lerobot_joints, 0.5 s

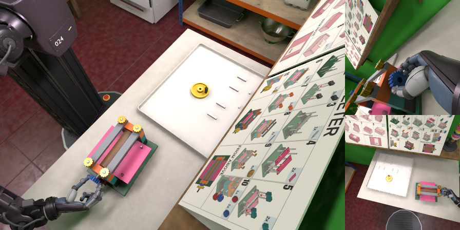R joints 13 81 -56 74 25 61 140, 408 -377 89, 18 98 0, 97 -18 -17, 30, tips 13 17 104, 20 59 106, 4 59 105, -8 36 47, -18 35 42. Torso joints 613. Base. Camera 717 -426 802, -22 43 -88, 92 38 -4
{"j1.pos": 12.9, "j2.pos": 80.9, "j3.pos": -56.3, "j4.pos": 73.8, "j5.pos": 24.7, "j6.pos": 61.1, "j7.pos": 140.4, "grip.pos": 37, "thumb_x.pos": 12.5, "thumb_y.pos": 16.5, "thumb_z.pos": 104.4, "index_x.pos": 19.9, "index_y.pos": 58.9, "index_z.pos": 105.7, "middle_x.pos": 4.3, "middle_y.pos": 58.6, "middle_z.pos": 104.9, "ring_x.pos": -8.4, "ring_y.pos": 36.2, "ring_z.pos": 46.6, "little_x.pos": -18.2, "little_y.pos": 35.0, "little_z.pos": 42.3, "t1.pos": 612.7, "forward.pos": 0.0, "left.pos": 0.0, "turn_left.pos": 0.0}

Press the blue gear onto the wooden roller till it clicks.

{"j1.pos": 12.3, "j2.pos": 81.6, "j3.pos": -55.8, "j4.pos": 80.3, "j5.pos": 26.5, "j6.pos": 55.7, "j7.pos": 137.3, "grip.pos": 18, "thumb_x.pos": 15.6, "thumb_y.pos": 48.1, "thumb_z.pos": 93.4, "index_x.pos": 17.8, "index_y.pos": 41.7, "index_z.pos": 100.6, "middle_x.pos": 4.8, "middle_y.pos": 43.6, "middle_z.pos": 98.9, "ring_x.pos": -8.6, "ring_y.pos": 36.0, "ring_z.pos": 46.8, "little_x.pos": -17.7, "little_y.pos": 34.5, "little_z.pos": 42.7, "t1.pos": 612.7, "forward.pos": 0.0, "left.pos": -0.1, "turn_left.pos": -0.1}
